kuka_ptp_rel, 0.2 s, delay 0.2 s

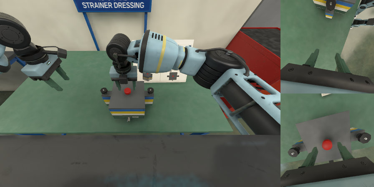R joints 106 1 -85 82 -95 95 80, 457 68 194, 0 0 -100, 1 -100 0, 65. L joints 101 66 -69 112 92 -104 -45, 435 349 254, 1 0 -100, -100 1 -1, 54. Torso joints 462. Base. Head 0 54. Camera 151 0 569, 58 0 -81, 0 -100 0

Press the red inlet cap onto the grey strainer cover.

R: PTP_REL {A1 1.68, A2 2.10, A3 1.62, A4 2.26, A5 1.82, A6 1.90, A7 0.38}
L: PTP_REL {A1 0.02, A2 -0.06, A3 0.00, A4 -0.02, A5 -0.01, A6 -0.03, A7 0.04}
